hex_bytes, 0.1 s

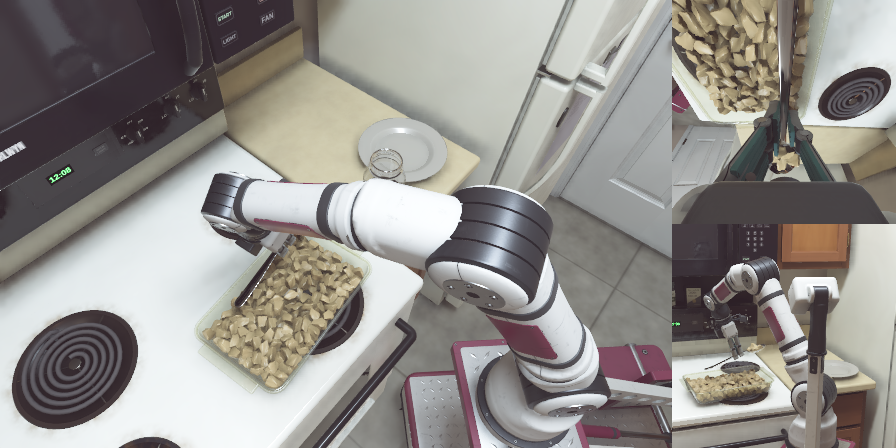R -104 723 474, 16 93 34, -83 -6 55, 9. Camera 1780, 0 81 58, 100 0 0

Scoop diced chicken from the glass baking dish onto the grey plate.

72D88388183083A876FF0
